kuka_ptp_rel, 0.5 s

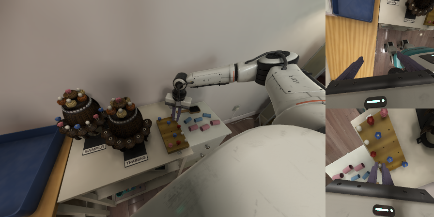R joints 90 61 -112 97 -92 68 -92, 452 -353 79, 0 1 -100, 78 62 1, 15. L joints 28 138 17 115 -27 106 -150, 208 309 512, 0 0 -100, 0 -100 0, 128. Torso joints 368. Base. Head -34 45. Camera 137 -45 600, 59 -39 -71, -56 -83 0

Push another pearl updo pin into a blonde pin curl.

R: PTP_REL {A1 9.16, A2 -1.28, A3 2.71, A4 2.53, A5 5.57, A6 9.85, A7 2.35}
R: GRIP(0.4)
